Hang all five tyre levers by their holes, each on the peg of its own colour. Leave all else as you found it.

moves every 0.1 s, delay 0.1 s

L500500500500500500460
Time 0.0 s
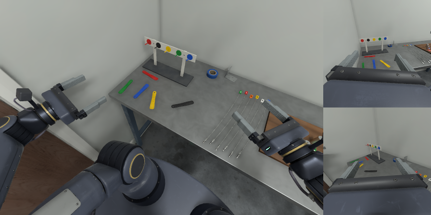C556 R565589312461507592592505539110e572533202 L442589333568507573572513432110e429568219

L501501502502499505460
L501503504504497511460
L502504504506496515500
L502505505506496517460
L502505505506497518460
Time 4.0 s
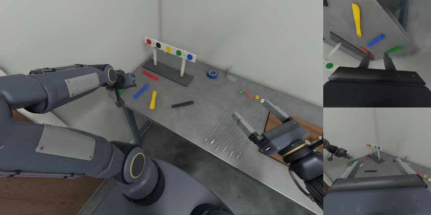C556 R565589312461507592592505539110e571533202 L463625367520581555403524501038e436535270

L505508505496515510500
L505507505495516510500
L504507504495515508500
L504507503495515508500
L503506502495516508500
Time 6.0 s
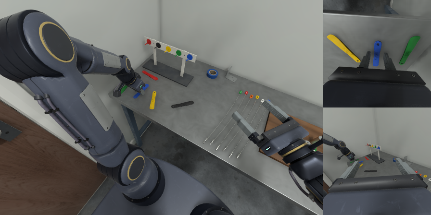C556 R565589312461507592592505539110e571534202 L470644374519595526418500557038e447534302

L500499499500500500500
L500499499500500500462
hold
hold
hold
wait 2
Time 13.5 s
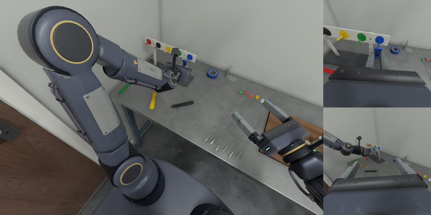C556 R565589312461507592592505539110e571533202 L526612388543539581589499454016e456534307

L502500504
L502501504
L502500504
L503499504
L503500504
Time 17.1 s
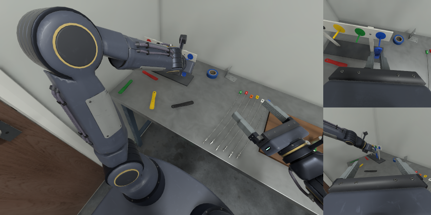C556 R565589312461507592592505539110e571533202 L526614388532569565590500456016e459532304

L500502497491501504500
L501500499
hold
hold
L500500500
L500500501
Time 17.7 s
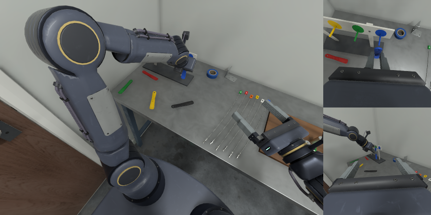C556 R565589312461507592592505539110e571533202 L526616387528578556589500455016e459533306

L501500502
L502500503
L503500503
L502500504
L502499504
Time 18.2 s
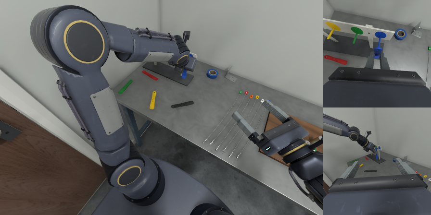C556 R565590312461507592592505539110e571533202 L527616389528578556590500455016e461534308

L502499504
L503500504
L499499498
hold
hold
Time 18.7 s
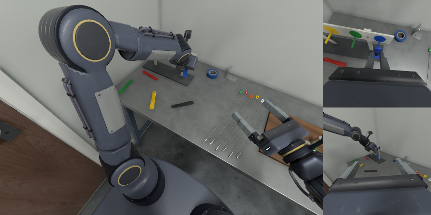C556 R564590312461507592592505539110e571533202 L528616390528578556589500455016e462534309

hold
hold
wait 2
L501499501
L502500503
L502500504
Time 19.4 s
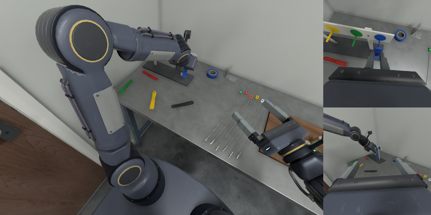C556 R565589312461507592592505539110e571533202 L528616391528578556589500455016e463534309

L502500504
L502500504
L502500503
hold
L500499500
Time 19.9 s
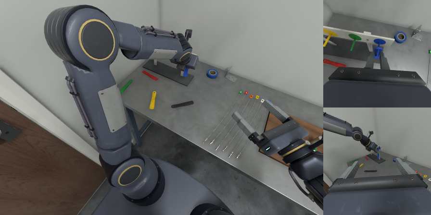C556 R565590312461507592592505539110e571533202 L529617393528578556590500455016e464534311

hold
hold
L500499499500500500512
hold
hold
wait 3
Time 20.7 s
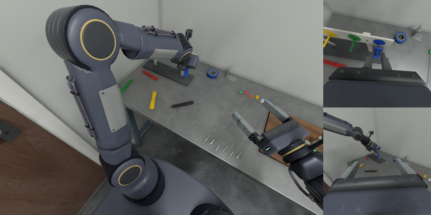C556 R564589312461507592592505539110e571533202 L530617393528578556590500455028e464535311

hold
hold
hold
L492499487498496498510
L486499475496493495500
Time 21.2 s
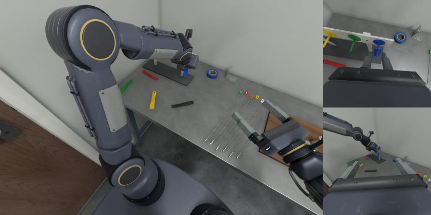C556 R564590312461507592592505539110e571533202 L529617392528578556590499456028e463534309

L486500472493490492500
L489503476491487491500
L492504481491486491500
L494503483491486491500
L494504484490486491500
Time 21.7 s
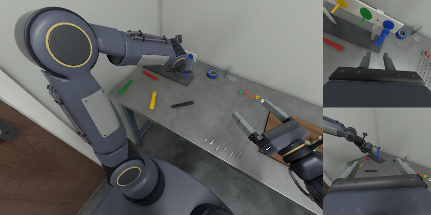C556 R565590312461507592592505539110e571533202 L524618381528581551595482475038e457533304

L495504485491486491500
L495503487491486492500
L496503488491486492500
L496504488490486492500
L497504487490485492500
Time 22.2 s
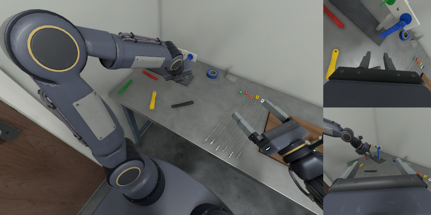C556 R565589312461507592592505539110e571533202 L521620373529585543593463509038e453533301

L497503488491485493500
L497503489491486493500
L496504489490486493500
L496504488490485494500
L497504489491485494500
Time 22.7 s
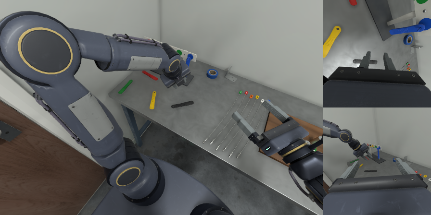C556 R565589312461507592592505539110e571533202 L519622367530588536581456539038e451533300

L498504489491485494500
L498504490491485494500
L498504490491485494500
L497504490490485495500
L497504490490484495500
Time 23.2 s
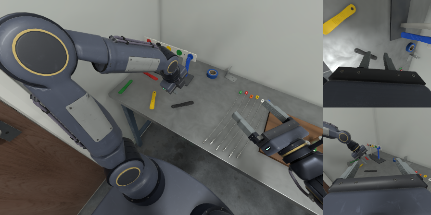C556 R565589312461507592592505539110e571533202 L518625361531591529558458570038e450533299

L498504492491484495500
L499504492491485496500
L499505492490485496500
L498504492490484496500
L498504492490484496500
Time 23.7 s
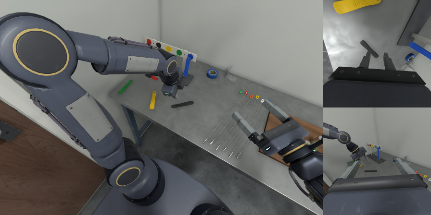C556 R565589312461507592592505539110e571533202 L517628357531593521530470590038e450533299

L499504493491485497500
L500504494491484497500
L500504494491484497500
L499504495490484498500
L500504496490484498500
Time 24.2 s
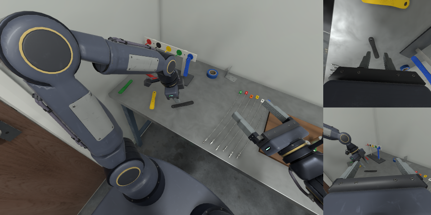C556 R565589312461507592592505539110e571533202 L517630354531594514499486599038e452533300

L501505496490484498500
L500505497491485498500
L500503498495491499500
hold
hold
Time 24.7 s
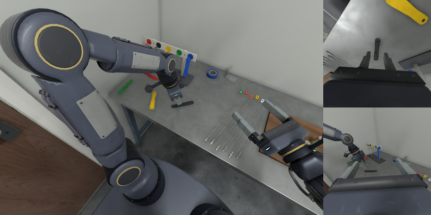C556 R565589312461507592592505539110e571533202 L517633352531595507476500597038e454533302

hold
L503508500
L507517501
L508520501
L506518500
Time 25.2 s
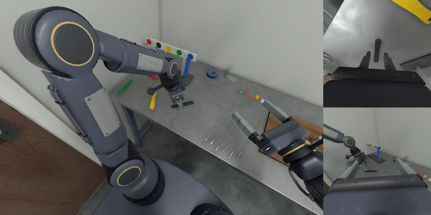C556 R565589312461507592592505539110e571533202 L519638353531595507476500597038e457533304

L504514500e514501507
L503509500
L502505499
hold
hold
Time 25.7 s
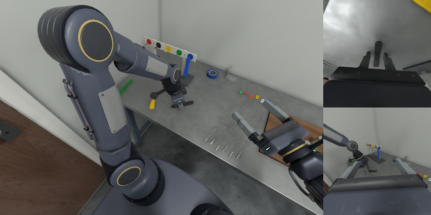C556 R565589312461507592592505539110e571533202 L521644353531595507476500597038e464534308

L499499500501500499462
hold
L500499499500500500500
L500499499
hold
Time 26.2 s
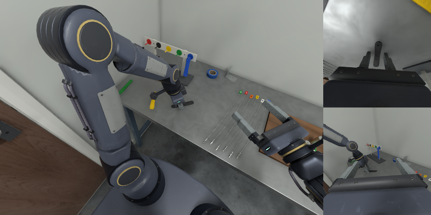C556 R565589312461507592592505539110e571533202 L521644353532595508476500597032e463534308

hold
hold
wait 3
L497492502505505502500
L495486505510510504500
L494487507512512505500
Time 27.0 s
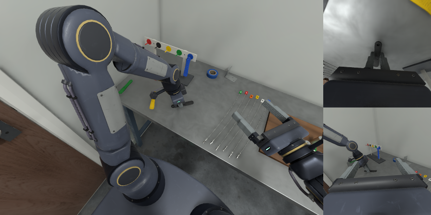C556 R564590312461507592592505539110e571533202 L521642353531595510479497598016e462533307

L494490508513512506500
L493491509513512506500
L492491510512512507500
L490491510512513507500
L490491511512513507500
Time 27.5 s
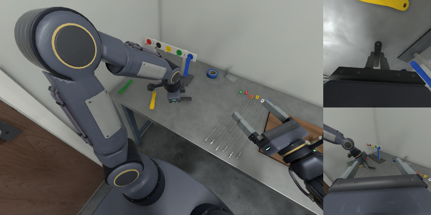C556 R565589312461507592592505539110e571533202 L517636359523593527507471595016e458532302

L489491513512513508500
L489490515512513509500
L488490515511512508500
L487491516511512508500
L486491517511513509500
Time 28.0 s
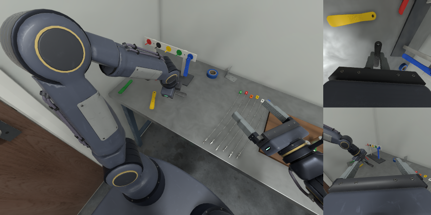C556 R565589312461507592592505539110e571533202 L511631367518589541535455582016e454532300

L486491517511513509500
L485490518511513509500
L485490518511513509500
L486491519510514509500
L486491519510514509500
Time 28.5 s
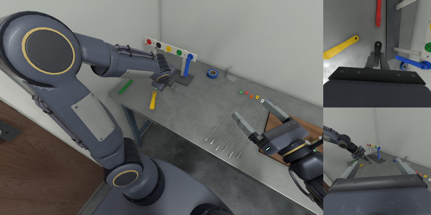C556 R565589312461507592592505539110e571533202 L503627377516582555561448560016e451532298

L485491520510514508500
L486491519510513508500
L487491519510513508500
L487492519510514508500
L487493518510514507500
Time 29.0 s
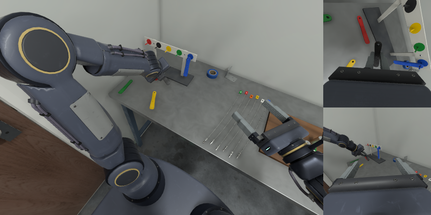C556 R565589312461507592592505539110e571533202 L497623387519575564580451534016e449533298

L488492518511514507500
L489492517511514507500
L491493516510513507500
L493495512508511506500e513498502
L494496509507509505500e519496501
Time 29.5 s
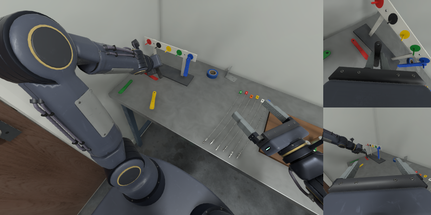C556 R565589312461507592592505539110e571533202 L491619397527565571591459502016e449533299

L496494508507508504500e516498501
L494495510508508505500e513499504
L495495511510511506500
L495495512512512506500
L495495511512513507500
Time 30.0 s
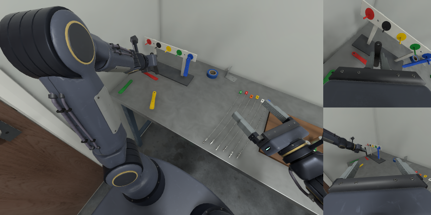C556 R565589312461507592592505539110e571533202 L488617403534557575593470479016e458532301

L496495510512512507500
L498496509513512507500
L499497508513511507500
L500497508513511507500
L502498507511509505500
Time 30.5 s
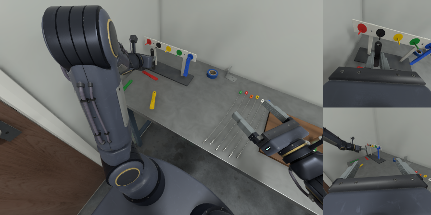C556 R565590312461507592592505538110e571533202 L487615408545544578588491454016e467534309

L503499505
L503500503
hold
L500499500
hold
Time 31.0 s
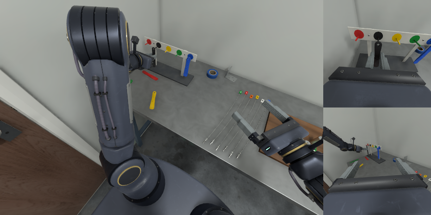C556 R565590312461507592592505539110e571533202 L488615411550539578584500446016e471536313

hold
hold
L500500500
L501500501
L502500503
L502500504
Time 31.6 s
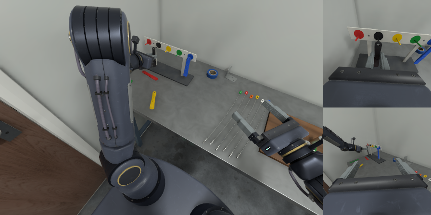C556 R565590312461507592592505539110e571533202 L488616412550539578584500446016e471536314

L503500504
L503500503
L503500503
L502499504
L502499504
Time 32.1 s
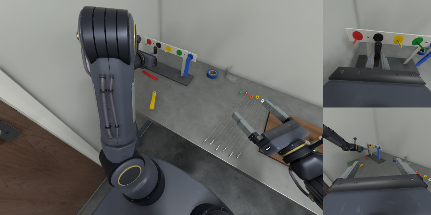C556 R565590312461507592592505539110e571533202 L490616415550539578584499446016e474537316

L503500504
L503500504
L502500504
L502500503
hold
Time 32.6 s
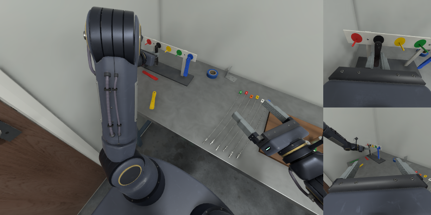C556 R565589312461507592592505539110e571533202 L491617417550539578584500446016e476538318

hold
hold
L500499499500500500512
hold
hold
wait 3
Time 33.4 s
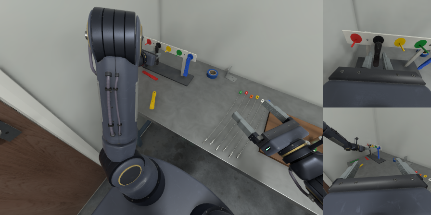C556 R564590312461507592592505539110e571533202 L492617418550539578584500446028e476539318

hold
hold
hold
L494499490499495502510
L489499480497490504500e495487475
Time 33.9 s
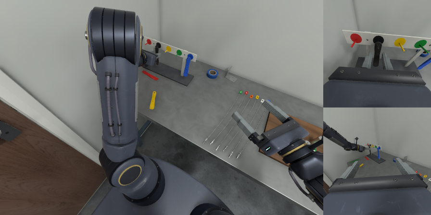C556 R564590312461507592592505539110e571533201 L491617416547540579586500449028e475537316

L488499476496487506500
L491502476495485507500
L493504473494485507500
L493505469493486508500
L494506465492486508500
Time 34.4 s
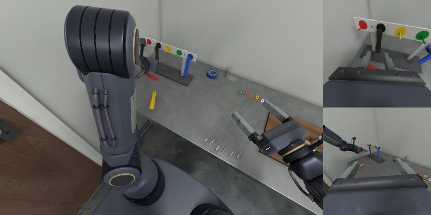C556 R565590312461507592592505539110e571533202 L486618402519553583596508472038e479531299

L496506461492486508500
L498508457490488507500
L499510455487491506500
L500512457484494503500
L502512461483496501500
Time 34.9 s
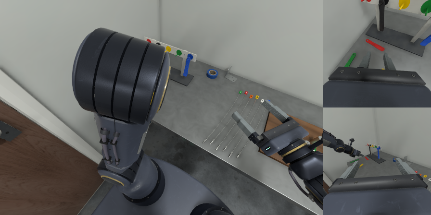C556 R564590312461507592592505539110e571533202 L485623381498568573598515488038e487531282

L502512467483497499500
L503511474483498498500
L503510479482499496500
L503510483483499496500
L503510487483499495500
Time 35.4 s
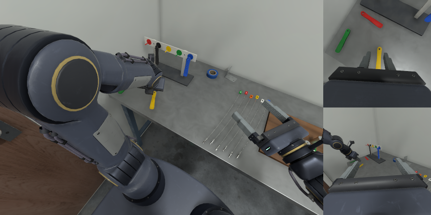C556 R565590312461507592592505539110e572533202 L487630365500590544599506488038e461529284

L502509491485498495500e473506525
L501505495490499497500
hold
hold
hold
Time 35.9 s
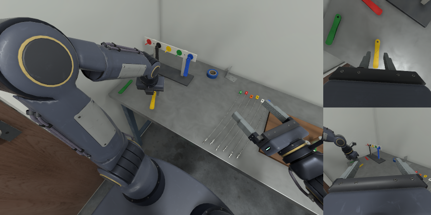C556 R565590312461507592592505539110e571533202 L488632363503595530599500489038e454530290

L500508502e510499504
L500517504e522499509
L499520506e526499512
L500518506
L500515504
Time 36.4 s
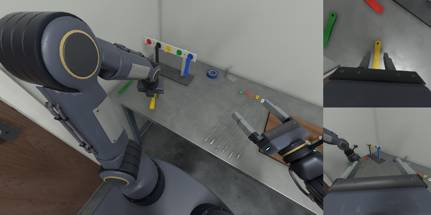C556 R565589312461507592592505538110e571534202 L488639365503595530599501489038e462530294

L500511503
L500506501
hold
hold
L499499500500500499462
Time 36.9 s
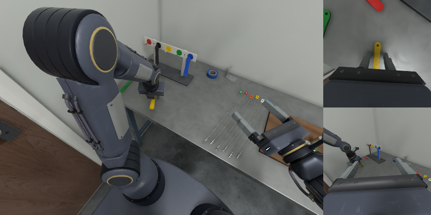C556 R565589312461507592592505539110e571533202 L488644366503595530599500489038e467530298

hold
hold
L500499499
hold
hold
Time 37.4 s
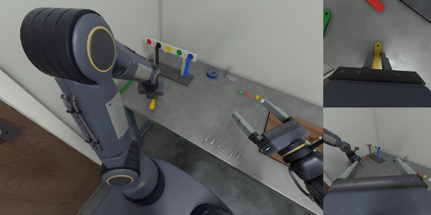C556 R565589312461507592592505539110e571533202 L488644366504595530599500489017e467530298

hold
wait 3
L500490503506501498500e485499492
L501481507512503496500e471498485
L502481509515504495500e474499485
L503483511516504495500e487499486
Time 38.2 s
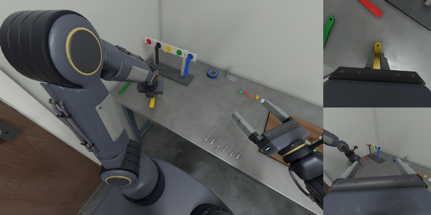C556 R565589312461507592592505539110e571533202 L488639368509591541599497486016e458530294

L504484512517504495500e501498486
L505484514517504494500e514497487
L505484515517505494500
L504484516517505494500
L504484517516504494500
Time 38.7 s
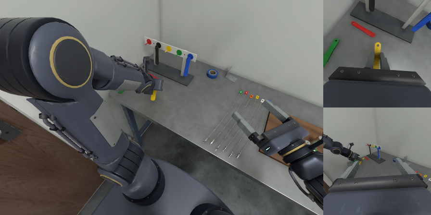C556 R565589312461507592592505539110e571533202 L491631375521575563597493477016e462529288

L504485518516504494500e530501508
L505485518517505494500e527503515
L504486518517505494500e524505520
L505486519517504494500e521507525
L505486518517504494500
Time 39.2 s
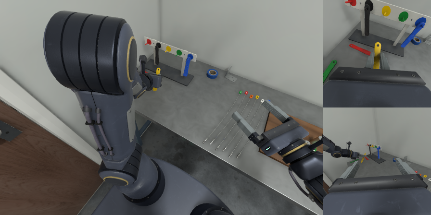C556 R565589312461507592592505538110e571533202 L493623385534549580594491466016e478530293

L505487517517505495500
L505488516517505495500
L505488516517504494500
L505489515516505494500
L505491513517505494500
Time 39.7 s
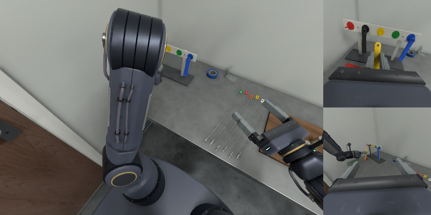C556 R565589312461507592592505538110e571534202 L497616396545515588589494455016e490539315

L505492512517505494500
L506493511516504494500
L506494510515504494500
L504497507
L503499504503501499500
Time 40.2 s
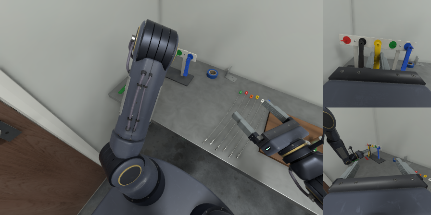C556 R564589312461507592592505538110e571534202 L499613402552487584585499447016e494550329

L502499501
L501500501
hold
hold
hold
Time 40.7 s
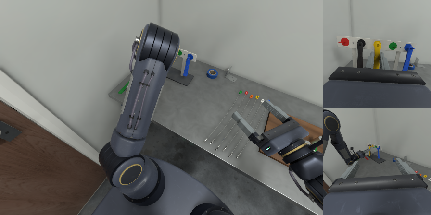C556 R564589312461507592592505539110e571533202 L501613403553484584585500447016e495552331

hold
L500500501
L501501503
L502501504
L503500504
L503499504
L503499504
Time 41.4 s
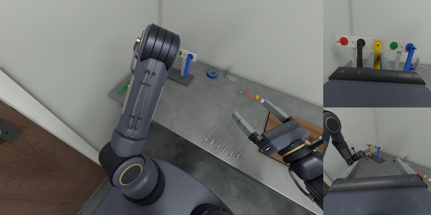C556 R564589312461507592592505539110e571534202 L502614405553484584585500447016e496553332

L502500503
L503500504
L503500504
L502501504
L502501504
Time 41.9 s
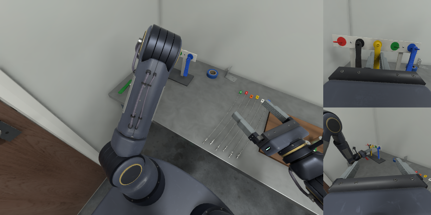C556 R564589312461507592592505539110e571534202 L503614408553484584585500447016e497554332

L502500503
hold
L500499500
hold
hold
L499500499500500500512
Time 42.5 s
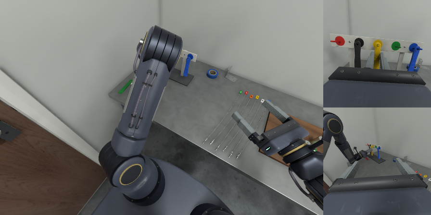C556 R564589312461507592592505539110e571534202 L504615410553484584585500447016e497555332

hold
L500499499
hold
hold
hold
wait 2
